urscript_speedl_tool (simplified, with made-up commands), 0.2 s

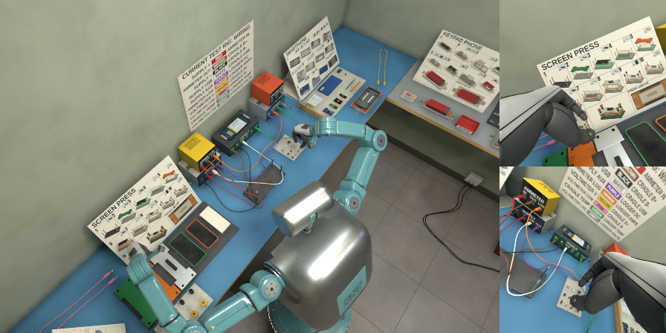R 214 1251 909, -3 100 -3, -65 1 76, 11, tips 15 29 124, 15 65 125, 6 44 74. L -407 1299 431, 19 94 28, 83 0 -56, 11, tips 15 -28 125, 15 -65 126, 6 -43 74. Base. Camera 1474, -1 85 53, 100 1 0

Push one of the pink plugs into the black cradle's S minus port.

right: speedl(in_tool([0.000, 0.000, 0.000, 0.00, 0.00, 0.00]), a=5)
right: rq_move(227)
right: set_thumb([0.000, 0.000, 0.000])
right: set_index([0.000, 0.000, 0.000])
right: set_middle([0.000, 0.000, 0.000])
left: speedl(in_tool([0.000, 0.000, 0.000, 0.00, 0.00, 0.00]), a=5)
left: rq_move(227)
left: set_thumb([0.000, 0.000, 0.000])
left: set_index([0.000, 0.000, 0.000])
left: set_middle([0.000, 0.000, 0.000])
set_base([0.041, 0.274, 0.21])
